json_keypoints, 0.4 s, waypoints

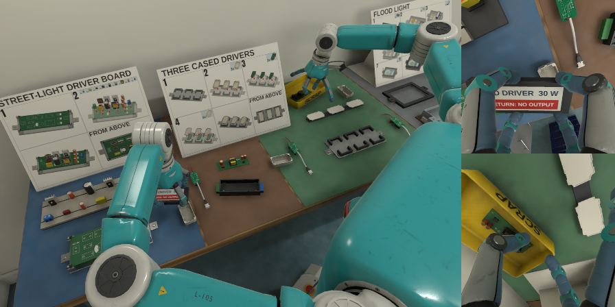R 541 -436 80, 13 -1 -99, 8 100 0, 31, tips 0 -22 124, 96 0 108, 0 22 123, -96 0 108. L 537 232 93, 0 0 -100, -2 -100 0, 62, tips 0 37 122, 38 0 123, 0 -38 123, -39 0 123. Base. Camera 96 412 713, 51 -46 -73, -71 -70 -5
{"right": {"points": [525.8, -433.9, 198.6, 539.2, -460.9, 79.7, 543.2, -410.2, 79.5], "thumb": [0.0, -22.4, 123.7], "index": [95.8, 0.0, 108.5], "middle": [0.0, 21.9, 122.8], "ring": [-96.1, 0.0, 108.4]}, "left": {"points": [536.5, 232.5, 213.0, 536.3, 191.2, 93.1, 537.7, 273.4, 93.0], "thumb": [0.0, 37.2, 122.2], "index": [37.8, 0.0, 122.6], "middle": [0.0, -38.4, 122.7], "ring": [-38.9, 0.0, 122.7]}, "base": [0.0, 0.0, 0.000]}

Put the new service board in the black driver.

{"right": {"points": [412.4, -337.3, 198.9, 425.4, -362.9, 79.6, 426.2, -311.6, 79.7], "thumb": [0.0, -21.5, 123.7], "index": [95.9, 0.0, 108.4], "middle": [0.0, 22.0, 122.8], "ring": [-96.6, 0.0, 108.0]}, "left": {"points": [536.8, 232.6, 213.5, 536.9, 198.8, 93.6, 538.0, 266.0, 93.5], "thumb": [0.0, 4.2, 108.2], "index": [-9.3, 0.0, 95.5], "middle": [-3.0, 8.6, 94.7], "ring": [8.1, 1.0, 95.7]}, "base": [-0.2, 0.0, 0.000]}
